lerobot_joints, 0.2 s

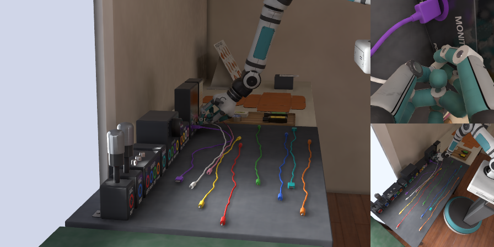R joints 21 65 97 -33 -27 86, 701 -180 38, 69 0 -73, 23 -95 21, 18, tips 0 14 124, 17 -6 146, 10 14 146, 15 -11 102, 22 8 79. Torso joints 813. Base. Camera 359 1984 519, 19 -96 -21, -98 -19 0
{"j1.pos": 21.2, "j2.pos": 65.1, "j3.pos": 96.7, "j4.pos": -33.4, "j5.pos": -27.3, "j6.pos": 86.3, "grip.pos": 11, "thumb_x.pos": 0.0, "thumb_y.pos": 14.4, "thumb_z.pos": 124.5, "index_x.pos": 17.2, "index_y.pos": -6.3, "index_z.pos": 145.9, "middle_x.pos": 10.3, "middle_y.pos": 14.1, "middle_z.pos": 145.5, "ring_x.pos": 15.4, "ring_y.pos": -11.0, "ring_z.pos": 102.3, "little_x.pos": 22.3, "little_y.pos": 8.1, "little_z.pos": 79.2, "t1.pos": 812.7, "forward.pos": 0.0, "left.pos": 0.0, "turn_left.pos": 0.0}

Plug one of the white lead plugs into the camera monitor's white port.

{"j1.pos": 21.2, "j2.pos": 65.4, "j3.pos": 96.1, "j4.pos": -33.6, "j5.pos": -27.1, "j6.pos": 86.6, "grip.pos": 16, "thumb_x.pos": 0.0, "thumb_y.pos": 28.4, "thumb_z.pos": 99.6, "index_x.pos": 9.7, "index_y.pos": 6.8, "index_z.pos": 139.5, "middle_x.pos": 12.7, "middle_y.pos": -0.2, "middle_z.pos": 139.5, "ring_x.pos": 12.0, "ring_y.pos": -17.1, "ring_z.pos": 93.2, "little_x.pos": 19.9, "little_y.pos": 6.4, "little_z.pos": 93.8, "t1.pos": 812.7, "forward.pos": 0.0, "left.pos": 0.0, "turn_left.pos": 0.0}
